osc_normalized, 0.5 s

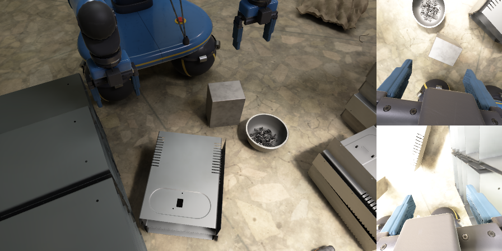R 500 -216 392, 1 -2 -100, 1 -100 2, 94. L 477 215 424, 5 1 -100, -5 -100 -1, 94. Camera 1028 -248 941, -53 24 -81, 41 91 0

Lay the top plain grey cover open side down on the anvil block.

[0.022, 0.128, -0.052, -0.205, -0.117, 0.183, -1.00, 0.165, -0.279, -0.137, 0.143, -0.517, -0.539, -1.00]
